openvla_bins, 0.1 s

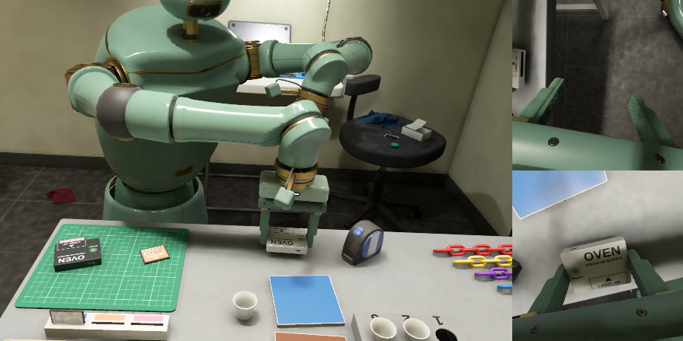R 54 119 775, -7 87 48, -100 -8 0, 69. L 69 -14 911, -32 92 22, 8 -20 98, 81. Camera 500, 7 -87 -49

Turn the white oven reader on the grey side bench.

127 128 128 131 106 116 138 128 128 128 128 128 128 188
